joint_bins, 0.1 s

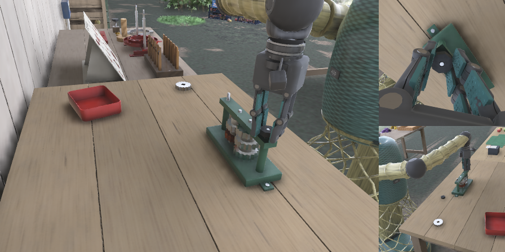R joints 101 -14 96 81 -80 -95 -136, 549 416 131, 0 0 -100, 78 -63 0, 27. Torso joints 520. Base. Camera 742 909 418, -6 -86 -50, -100 4 4

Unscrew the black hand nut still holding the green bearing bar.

128 128 129 128 127 127 128 92 128 128 128 128
